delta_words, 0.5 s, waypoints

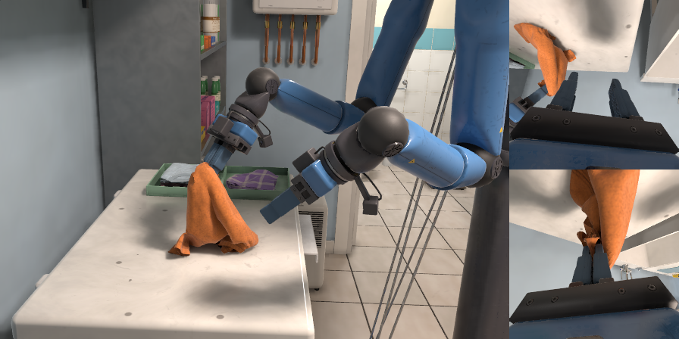R -91 320 1041, -50 79 -35, 68 11 -72, 7. L 46 313 824, -67 68 30, -41 0 -91, 52. Base. Camera 502, 1 29 96, 100 -2 0

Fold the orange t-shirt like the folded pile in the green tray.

R left 24 down 54 near 54 tipnear 1 ccw 2 tipright 1 open 1 L right 0 B500500500
